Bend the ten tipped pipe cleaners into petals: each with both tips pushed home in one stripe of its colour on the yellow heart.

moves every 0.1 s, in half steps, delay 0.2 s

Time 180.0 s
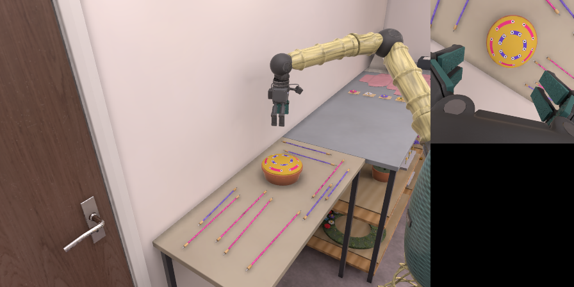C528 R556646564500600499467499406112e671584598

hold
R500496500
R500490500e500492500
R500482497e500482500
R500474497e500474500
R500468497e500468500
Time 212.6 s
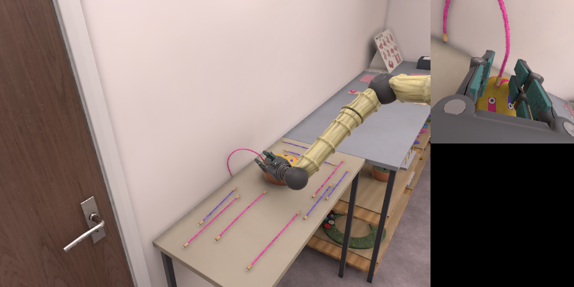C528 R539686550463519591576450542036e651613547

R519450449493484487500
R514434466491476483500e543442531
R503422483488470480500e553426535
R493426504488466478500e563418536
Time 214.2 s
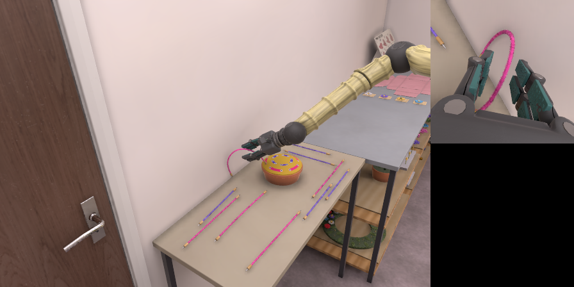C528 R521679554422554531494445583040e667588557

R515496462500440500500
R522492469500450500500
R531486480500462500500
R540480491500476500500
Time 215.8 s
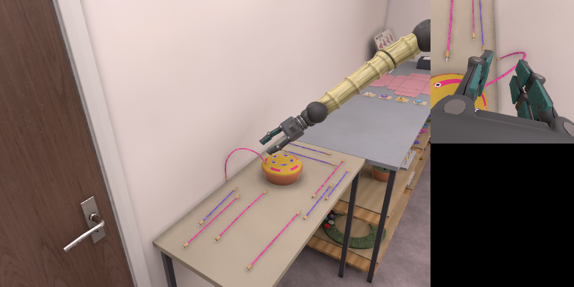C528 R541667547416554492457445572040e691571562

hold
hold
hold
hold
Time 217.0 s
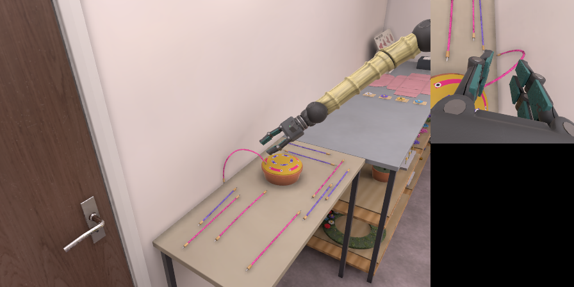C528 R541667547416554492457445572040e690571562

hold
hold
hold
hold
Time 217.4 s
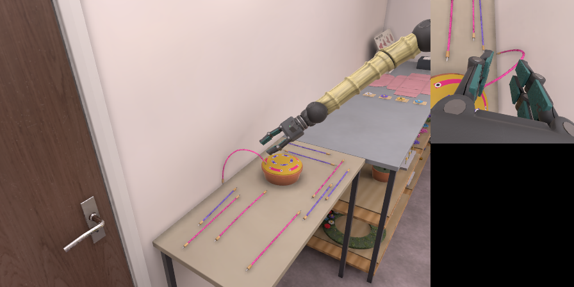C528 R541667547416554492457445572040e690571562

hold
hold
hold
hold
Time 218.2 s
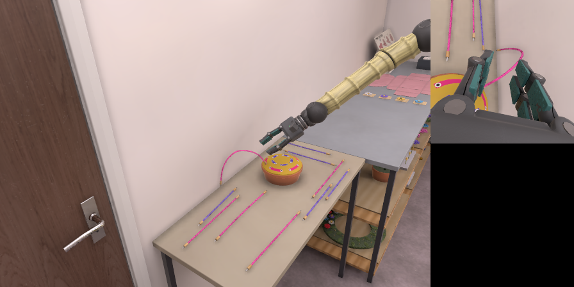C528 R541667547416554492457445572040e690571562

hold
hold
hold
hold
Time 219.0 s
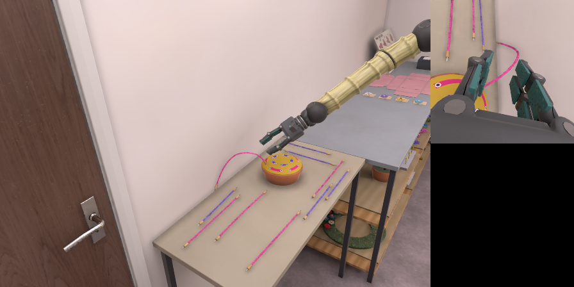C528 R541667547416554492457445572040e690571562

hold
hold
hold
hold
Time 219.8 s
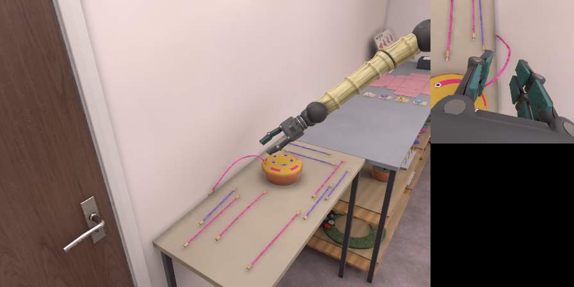C528 R541667547416554492457445572040e690571562

hold
hold
hold
hold
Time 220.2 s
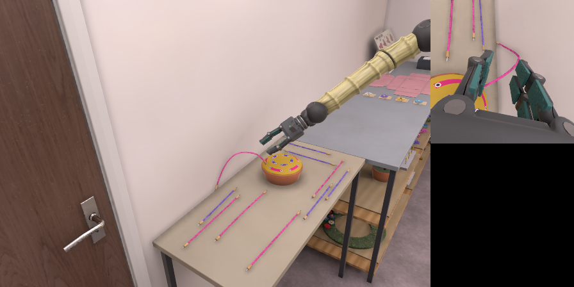C528 R541667547416554492457445572040e690571562

hold
hold
hold
hold
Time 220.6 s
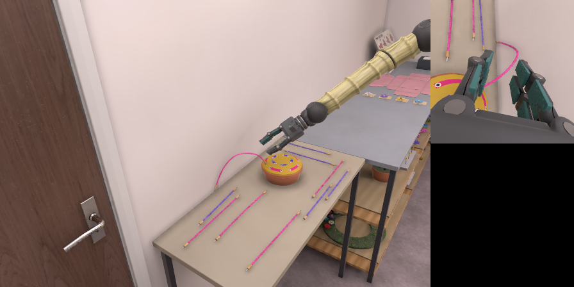C528 R541667547416554492457445572040e690571562

hold
hold
hold
hold
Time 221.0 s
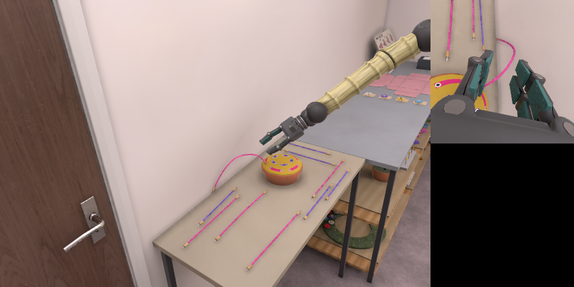C528 R541667547416554492457445572040e690571562

hold
hold
hold
hold
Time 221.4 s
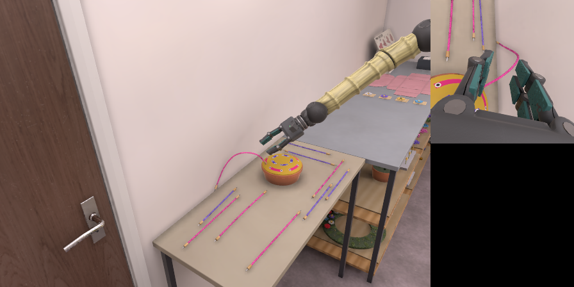C528 R541667547416554492457445572040e690571562

hold
hold
hold
hold
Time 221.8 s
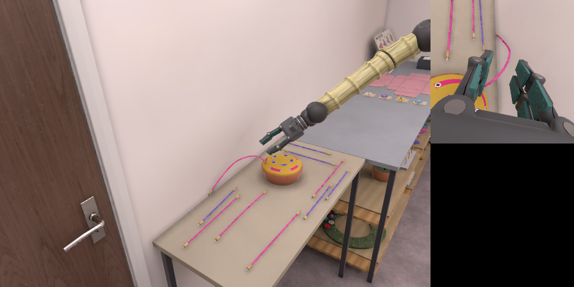C528 R541667547416554492457445572040e690571562

hold
hold
hold
hold
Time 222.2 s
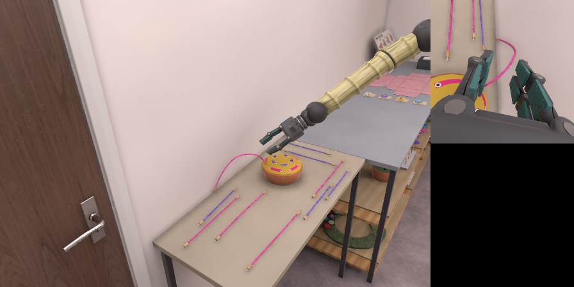C528 R541667547416554492457445572040e690571562

hold
hold
hold
hold
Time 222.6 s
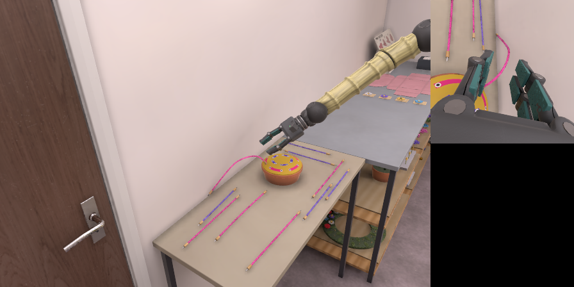C528 R541667547416554492457445572040e690571562

hold
hold
hold
hold
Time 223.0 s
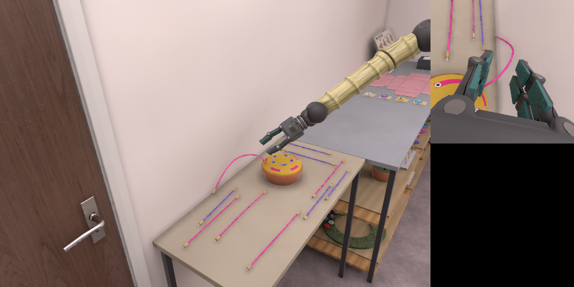C528 R541667547416554492457445572040e690571562

hold
hold
hold
hold
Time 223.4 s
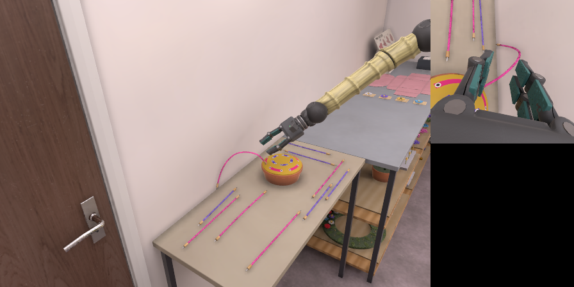C528 R541667547416554492457445572040e690571562

hold
hold
hold
hold
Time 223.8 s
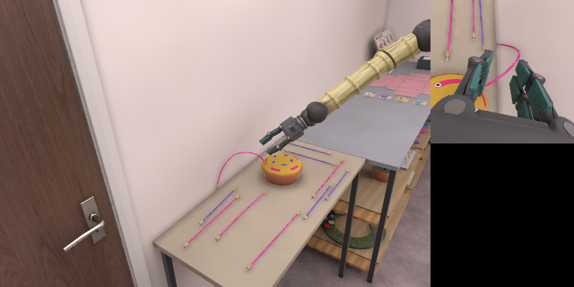C528 R541667547416554492457445572040e690571562

hold
hold
hold
hold
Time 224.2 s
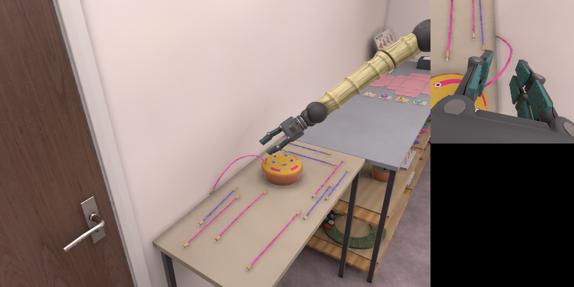C528 R541667547416554492457445572040e690571562

hold
hold
hold
hold
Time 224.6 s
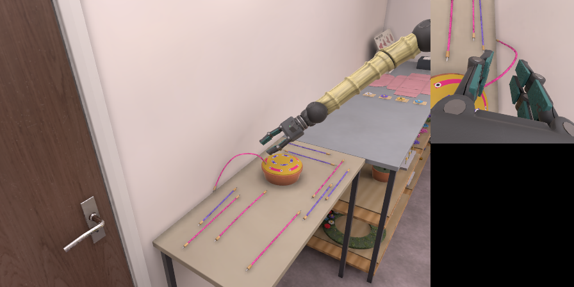C528 R541667547416554492457445572040e690571562

hold
hold
hold
hold
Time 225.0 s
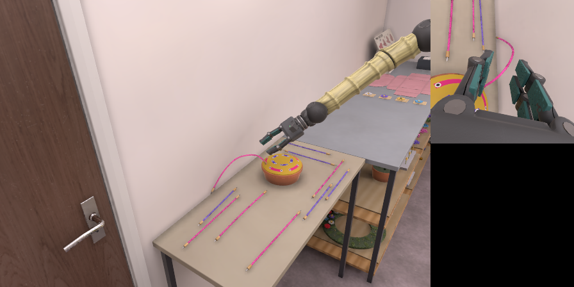C528 R541667547416554492457445572040e690571562

hold
hold
hold
hold
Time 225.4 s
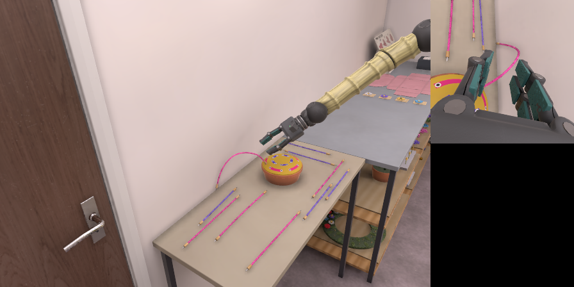C528 R541667547416554492457445572040e690571562

hold
hold
hold
hold
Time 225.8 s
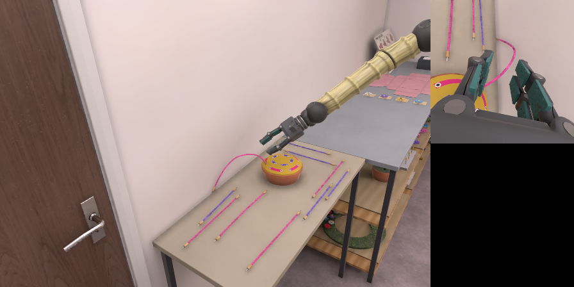C528 R541667547416554492457445572040e690571562

hold
hold
hold
hold
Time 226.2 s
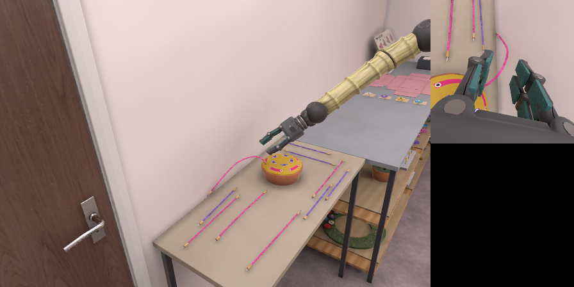C528 R541667547416554492457445572040e690571562

hold
hold
hold
hold
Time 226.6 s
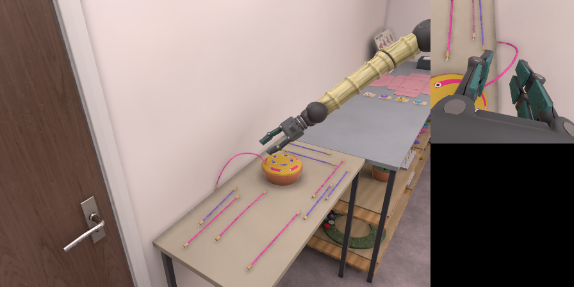C528 R541667547416554492457445572040e690571562

hold
hold
hold
hold
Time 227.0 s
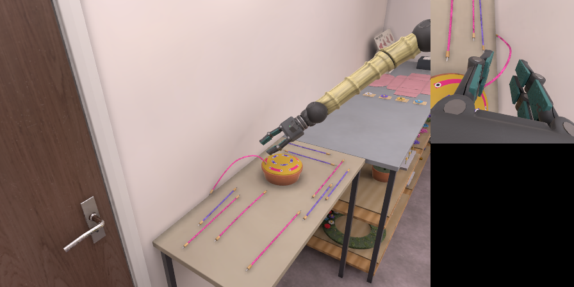C528 R541667547416554492457445572040e690571562

hold
hold
hold
hold
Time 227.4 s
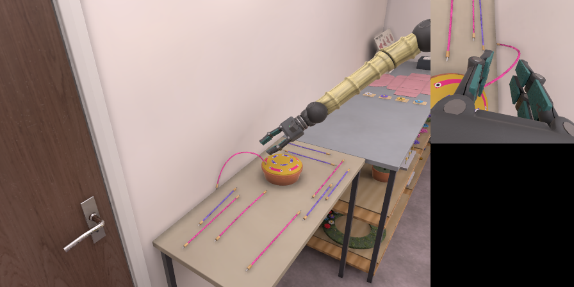C528 R541667547416554492457445572040e690571562

hold
hold
hold
hold
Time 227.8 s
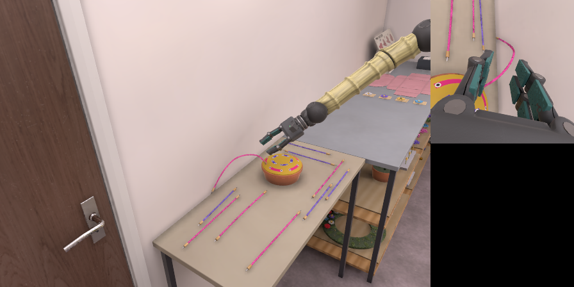C528 R541667547416554492457445572040e690571562

hold
hold
hold
hold
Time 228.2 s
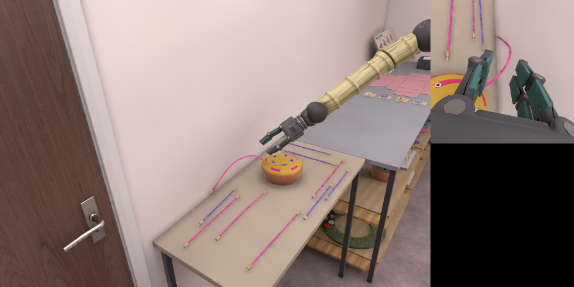C528 R541667547416554492457445572040e690571562

hold
hold
hold
hold
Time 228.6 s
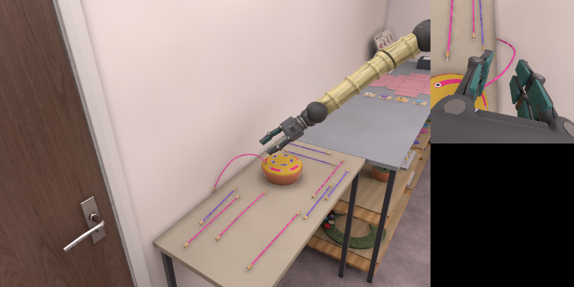C528 R541667547416554492457445572040e690571562

hold
hold
hold
hold
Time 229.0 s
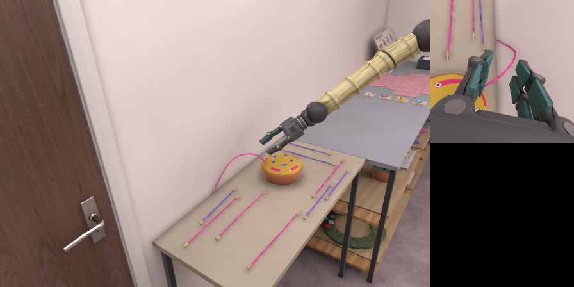C528 R541667547416554492457445572040e690571562

hold
hold
hold
hold
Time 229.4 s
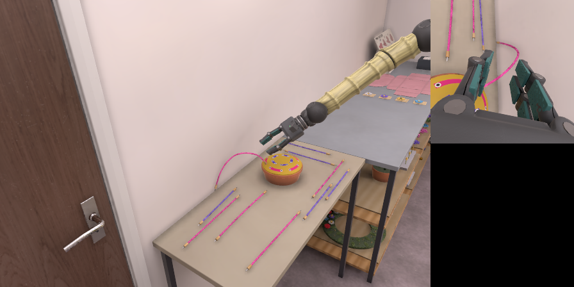C528 R541667547416554492457445572040e690571562

hold
hold
hold
hold
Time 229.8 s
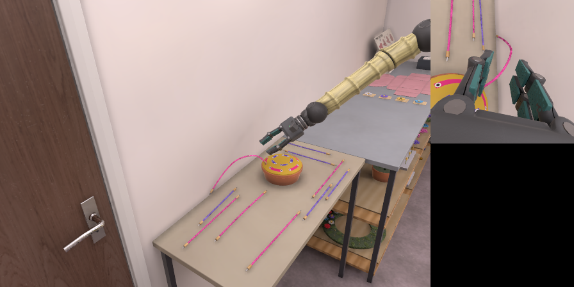C528 R541667547416554492457445572040e690571562

hold
hold
hold
hold
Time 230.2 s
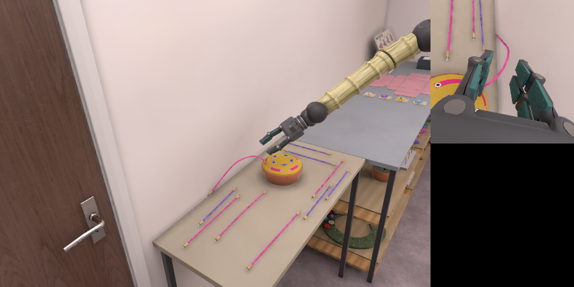C528 R541667547416554492457445572040e690571562

hold
hold
hold
hold
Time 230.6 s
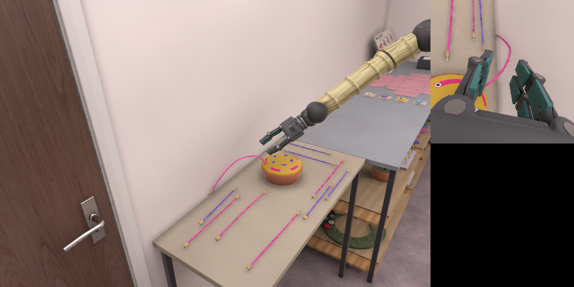C528 R541667547416554492457445572040e690571562

hold
hold
hold
hold
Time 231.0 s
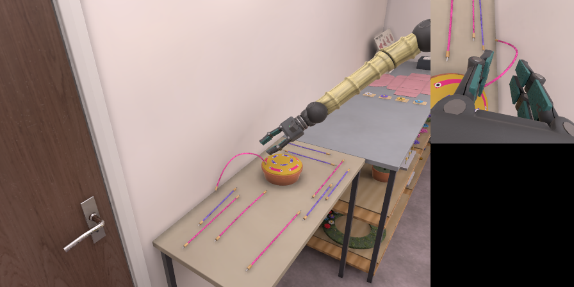C528 R541667547416554492457445572040e690571562

hold
hold
hold
hold
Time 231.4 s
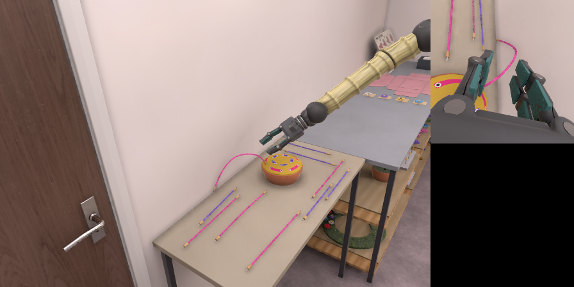C528 R541667547416554492457445572040e690571562

hold
hold
hold
hold
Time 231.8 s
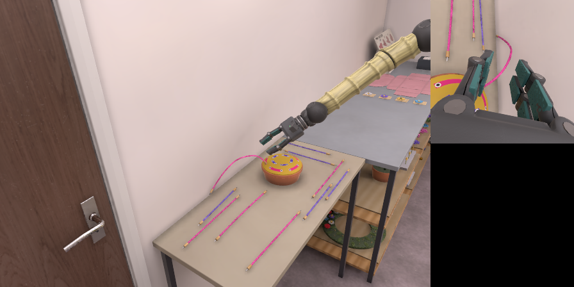C528 R541667547416554492457445572040e690571562

hold
hold
hold
hold
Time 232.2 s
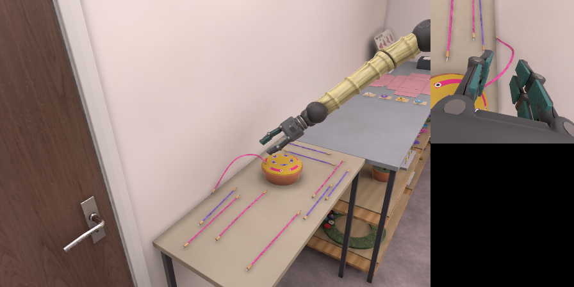C528 R541667547416554492457445572040e690571562

hold
hold
hold
hold
